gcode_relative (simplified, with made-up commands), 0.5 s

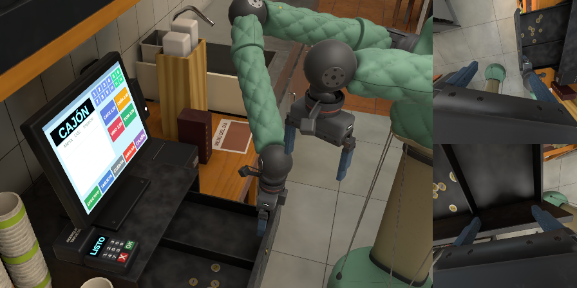R 808 -208 115, 2 -5 -100, -91 -41 0, 110. L 911 -37 482, 0 0 -100, 0 -100 0, 110. Camera 1538 277 1035, -59 -54 -60, -67 74 -1

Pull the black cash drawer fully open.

T1 G91 G1 X-2.2 Y5.0 Z-0.1
T2 G91 G1 X0.3 Y-1.0 Z-0.1
